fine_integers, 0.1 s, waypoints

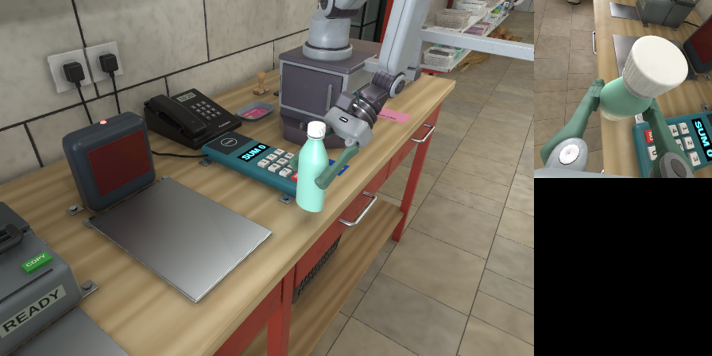R 358 177 109, 75 -25 -61, -31 -95 1, 57. Camera 844 437 466, -66 -49 -57, -60 80 1
35753,17660,10942,26583,-4187,13117,5693

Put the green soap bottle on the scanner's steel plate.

38143,14472,10942,26593,-4180,13104,2910
